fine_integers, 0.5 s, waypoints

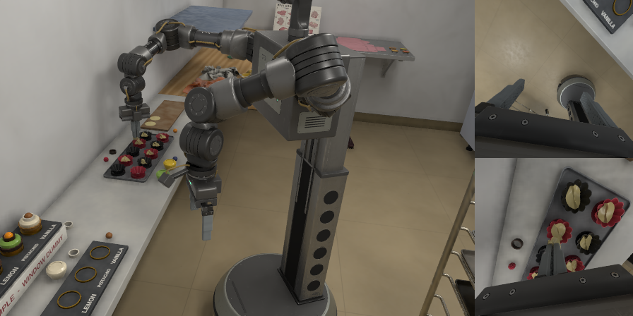R 547 -335 919, 0 0 -100, -99 -17 0, 2. L 474 441 1046, 0 0 -100, 0 -100 0, 110. Base. Camera 673 1217 1644, -30 -83 -47, -95 31 6
54703,-33511,91889,24049,-20214,-6,214,47378,44133,104556,-31409,-2,4,11000,0,0,0

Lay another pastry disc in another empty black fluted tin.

56742,-28776,91205,24079,-20221,13,438,47366,44146,104551,-31417,-3,2,11000,-1,-1,2
